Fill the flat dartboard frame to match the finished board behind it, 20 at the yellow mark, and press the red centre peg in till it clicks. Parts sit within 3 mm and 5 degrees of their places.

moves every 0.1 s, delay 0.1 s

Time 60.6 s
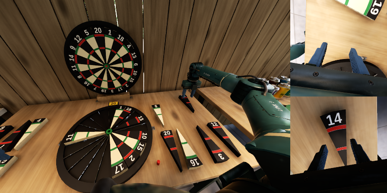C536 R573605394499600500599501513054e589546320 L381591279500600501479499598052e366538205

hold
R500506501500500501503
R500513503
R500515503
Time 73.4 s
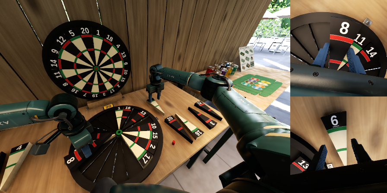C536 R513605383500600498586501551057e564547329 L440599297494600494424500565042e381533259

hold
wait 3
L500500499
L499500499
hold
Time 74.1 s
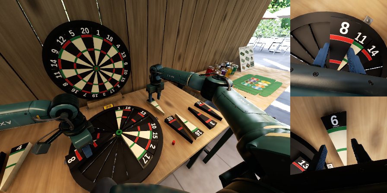C536 R513605383500600498586501551057e564547329 L440599297494600494426500567042e381534260

hold
hold
R500506501501500501500 L501510501500499500500
R500511501 L502520502
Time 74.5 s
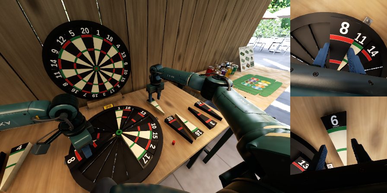C536 R513605383499600499586501551057e564547329 L440599297494600494425500567042e381534260

R500514501 L504519503501499500500
R500514501 L504513504
R500512500 L505508505501500499500
R500509500 L505504506501500498500
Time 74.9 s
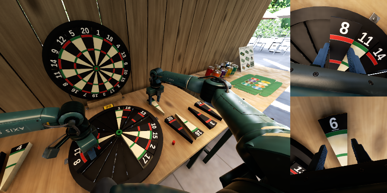C536 R513611384499600499586502551057e564550329 L442607298494600495425499566042e382538262

R500506500 L503503504502500498500
R500503500500500500480 L501504501503500497510
L500503499503500498500
hold
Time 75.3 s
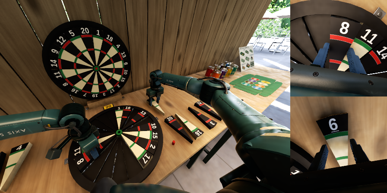C536 R513614384499600499586502551052e564551329 L443608300498600498425500566042e382539261

hold
R500497500 L500499500
R500484500 L499490500
R500470499500502500494 L498480499500499500500
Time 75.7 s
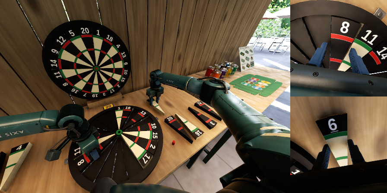C536 R513612384499600499586502551042e564551329 L443608299498600499425499566052e381539261

R498465494501507500500 L493478493500495500500
R495468488501514499500 L485481486500489500500
R490474478500524499500 L471485474500481500500e477492462
R486481469500533499500 L460489464501474500500e471495444
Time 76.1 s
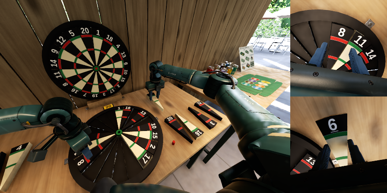C536 R511598380500600500593500537042e566545329 L438599295498600499417499556052e378535256

R485488464501537498500 L454493458501471500500e472499431
R485495463502538498500 L452497456500470500500
R485499463502538499500 L451500455500469500500
R484501463502538500500 L451502455500470500500
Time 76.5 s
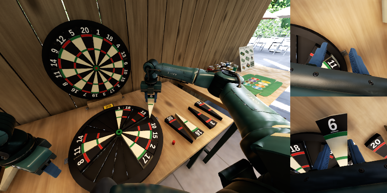C536 R505593364503600502598497483042e570543328 L417596277499600500401499515052e367535227

R484506462502539499500 L452506455500470500500
R485509463502538499500e495503501 L453510457500470500500
R487510468502535499500e494502502 L458513462500473500500e521513436
R489510474502530500500e493503502 L465515468499476501500e520512451
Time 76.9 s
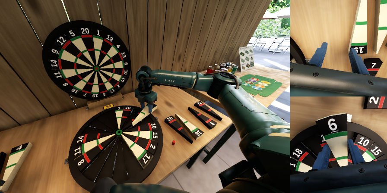C536 R499597348506600503574498432042e569545328 L397600258500600501405501470052e369543190

R492509483502522500500 L476513478499483501500
R495505490501514500500 L485508487500490500500
R498502495500506500500 L493504494500496500500
hold
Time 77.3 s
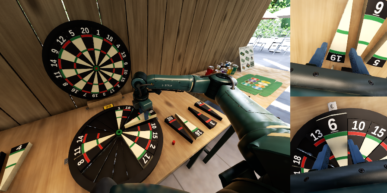C536 R496599341507600504551500414042e567546329 L387604249500600501414501449052e375546175

hold
hold
R500509501 L500506500500500500505
R499518501501500500500 L500513501
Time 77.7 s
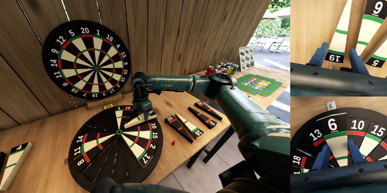C536 R496600341507600504551500414042e566546329 L387605249500600501414500449052e376546174

R497519499 L500515501
R495512497 L500513500
R494507496 L500511499
R493504497499500501500 L500509500
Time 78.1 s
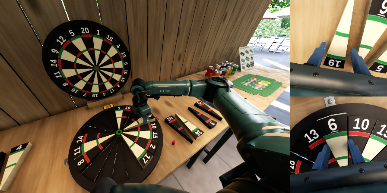C536 R494607340507600504551500414042e565549329 L387611249500600501414501449057e375545175

R496504498498500503500 L500506500
R499505500498500504510 L500503500500500500480
R501503500498500503500 L500501500
hold
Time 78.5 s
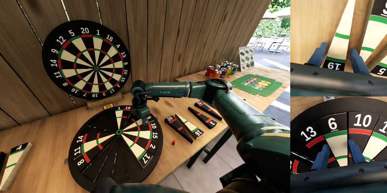C536 R493609340503600502551500414049e565551329 L387613249500600501414501449051e375545176

hold
hold
hold
R500499500 L500498500500500500494
R500490500 L500484500
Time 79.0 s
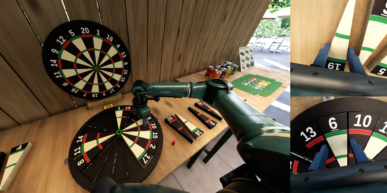C536 R493609340502600501551500414052e566551329 L387613249500600501414501449042e375545176

R501480500500499500505 L501470501500499500500
R508478501500496500500 L506465505499493500500
R517481502500491500500 L512467510499486500500
R530485503499485500500 L521473519499475500500
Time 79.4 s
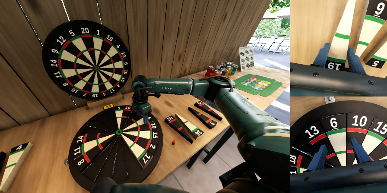C535 R494603340503600501552500415057e568548329 L388604250500600501415501448042e375545176

R543489504499479500500 L530479525499466500500
R550494506499477501500 L536488528499462500500
R552497506499476500500 L538495528499460501500e487487555
R552499506499475500500 L539499526499460501500e490485557
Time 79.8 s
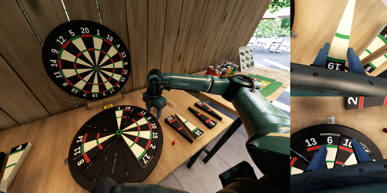C536 R511597342501600501575500434057e584545323 L400593260500600499449499414042e368542192

R552500506499475500500 L539499525499460500500e496484557
R553501505499476500500 L540500524499460500500
R552500505499476500500 L541500523499460501500
R552500506499475500500 L543500521499460501500
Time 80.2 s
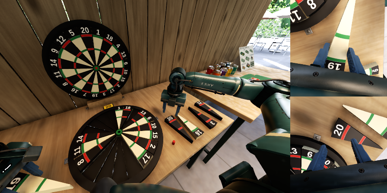C536 R535596345501600501594500466057e602544311 L418592271500600497507497400042e366535219

R552500506499475500500 L543500519499460501500
R552501505500476500500 L543500518499461501500
R553502505500476500500 L544500516499460501500e525490551
R553506506500475500500 L545501514499460502500e529489549
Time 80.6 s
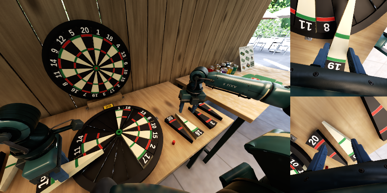C536 R557596347500600500600500502057e614544297 L437593280501600495562496422042e372530244

R551511506500475500500 L545502513499460502500e533492546
R545514504500477500500 L545505512498460502500e536495543
R537514504500480500500 L545508510498461502500e537497539
R525511503500486500500 L539511507499464502500e535501532
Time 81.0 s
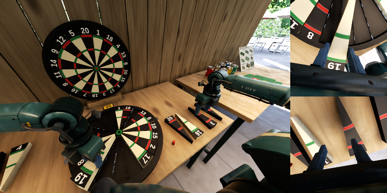C536 R579601350499600500593501537057e620543286 L457594286501600493596497471042e386527265

R515508501500492500500 L532511506499468502500e529501524
R506504500500496499500 L522508504499477501500
L513505502500487501500
R500500500500500500500 L506503500500494500500
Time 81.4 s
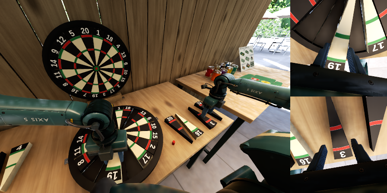C536 R587605351499600500586501551057e621543284 L471599288502600492599500516042e399527276

hold
hold
hold
R499505501 L499509501501500500500
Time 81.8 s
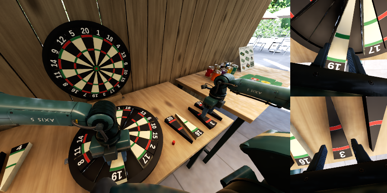C536 R587605351499600500586501551057e621543284 L473600288502600492598500522042e400528277

R499511501 L499518502
R499514501 L499518504
R500514500 L499513507
R500512500 L498507508501499501500
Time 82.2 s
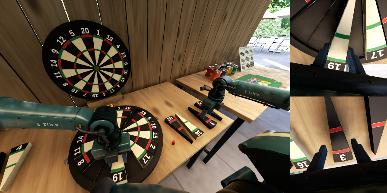C536 R587609351499600500586501551057e621543285 L473605289502600492598499522042e400531278

R500509500 L498505507502499501500
R500505500 L499507504505500501500
R500503500500499499480 L499509500507500502510
L500505499505500501500
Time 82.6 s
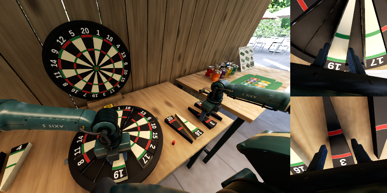C536 R586613351499600500586501551057e621543285 L472608292502600495598500522042e401532278

R500500500500500500500
hold
R500497500 L500498500
R500484500 L500489500
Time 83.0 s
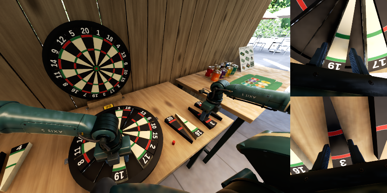C536 R587613351500600500586500551042e621543286 L472610292500600501598500522052e401532279

R498470499500500500494 L498480500
R491464495 L490478498500499500500
R481467490 L479479498500498500500
R465473481499500500500 L460483496500497500500
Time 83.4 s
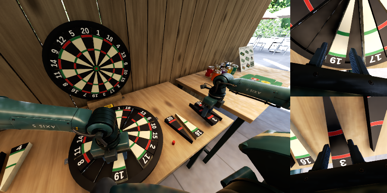C536 R585603350500600500586500551041e621542284 L470603291500600501597500522052e399528276

R451479473 L445487494500496500500
R444487469498500499500 L437492493500495500500e456497448
R442494468 L435496493500495500500e459501442
R442499467498500500500e485500527 L434499493499495500500e465506440
